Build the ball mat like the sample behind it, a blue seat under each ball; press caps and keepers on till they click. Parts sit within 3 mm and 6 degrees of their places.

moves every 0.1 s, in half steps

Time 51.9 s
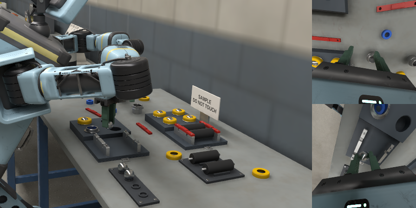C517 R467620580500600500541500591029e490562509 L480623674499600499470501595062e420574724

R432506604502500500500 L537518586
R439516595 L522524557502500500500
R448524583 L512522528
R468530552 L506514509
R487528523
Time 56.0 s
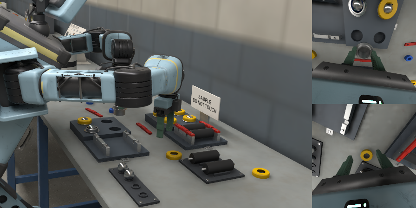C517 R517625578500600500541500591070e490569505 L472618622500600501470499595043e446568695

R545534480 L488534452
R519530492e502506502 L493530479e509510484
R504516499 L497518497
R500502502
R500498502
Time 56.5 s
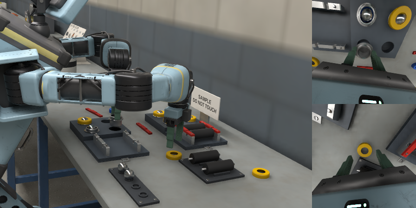C517 R524631575500600500541500591070e490571505 L470625616500600500470500595043e449571690

hold
hold
hold
R500514502 L497504497
R502528502 L497512495
R504536499 L497520497
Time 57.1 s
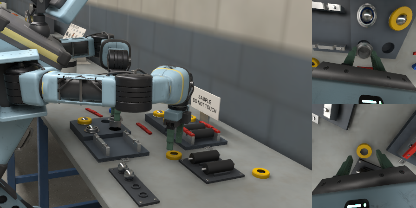C517 R524634576500600500541500591070e490572506 L470626615500600500470500595043e449572690

R502538500 L500524498
R500532500 L500524500
R500522500 L500522500
R500512500 L498518498
R500508500500500500460 L498512500500500500512
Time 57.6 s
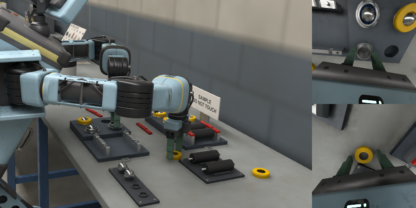C517 R524641576500600500541500591070e490576506 L470632615500600500470500595043e449575690

R500504500500500500460
R500502500500500500460 L500502500
R500500500500500500490
R500498500500500500490 L500496500
R500482500500500500490 L500480500
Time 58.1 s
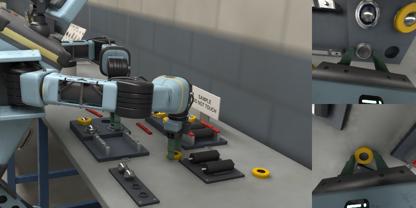C517 R524642576500600500541500591052e490576506 L470633615500600500470500595055e449576690

R498458500 L499464506500500500494
R493424504e498464498 L495456544
R482406510e496452499 L491458582e458474572
R444426526e496462501 L489472609e442482590
R410460540e499476506 L486488617e430496595
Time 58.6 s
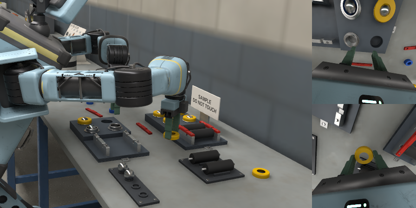C517 R518624578501600500541499591052e489567506 L468623631500600500470500595049e441570703

R393486545e503486514 L485500620e423504590
R390492548e507488523 L486498617
R388498549e509490533 L486500617
R390500548e511490543 L485504620
R390500548e512486555 L485508620
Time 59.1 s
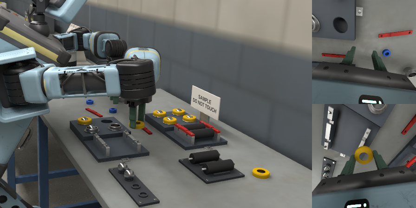C517 R488622591501600500541500591052e491564513 L464623663500600500470500595049e418572726

R390498548 L486508616
R390500548 L487520603
R391504546 L489532584
R401510542 L495534552502500500500
R416514536 L496530521
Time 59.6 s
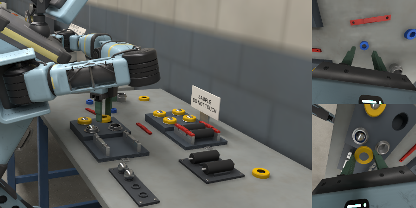C517 R458623603500600500541500591052e494561535 L461629688500600499470500595049e399577734

R444518524 L499516504
R472520512 L500506500
R491514504 L502500500
R498504500
hold
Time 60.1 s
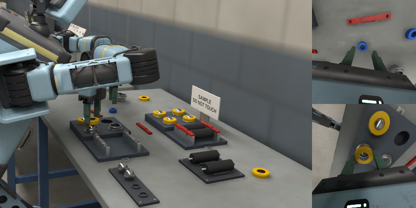C517 R450627607500600500541500591052e494562543 L461631689500600500470500595049e399578735

hold
hold
R502510498e498494500 L503518495
R502518498e500500500 L504534491
R502522498e504510501 L503538493e506508499
R502524500e503516503 L500532498
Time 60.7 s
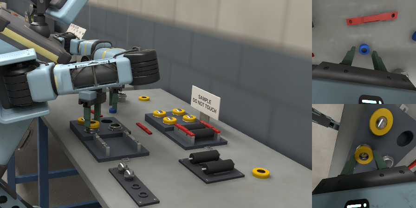C517 R450630606500600500541500591052e494563543 L462638687500600500470500595049e400579734

R500522500 L500522500
R500520500 L500516500500500500460
R500516500 L500506502500500500460
R500516500 L500502500500500500460
R500520500 L500500500500500500466
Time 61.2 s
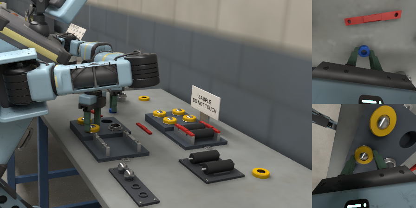C517 R450634606500600500541500591052e494565544 L462640687500600500470500595032e400580734

R500524500
R500522500500500500500
hold
R500510500
R500502500
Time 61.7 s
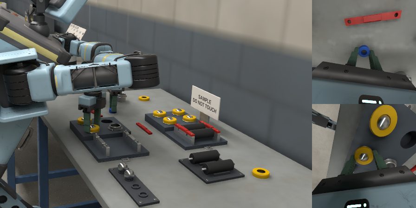C517 R450635606500600500541500591052e494566544 L462640687500600500470500595032e400580734

R500494500
R500490500
R500490500
hold
R500496500
hold
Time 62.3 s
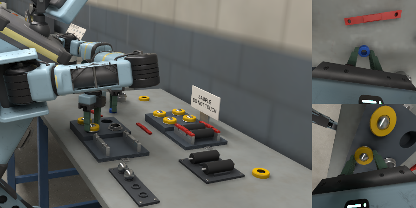C517 R450634606500600500541500591052e494565544 L462640687500600500470500595032e400580734

hold
R500500500
R500502500500500500512
R500502500
hold
hold
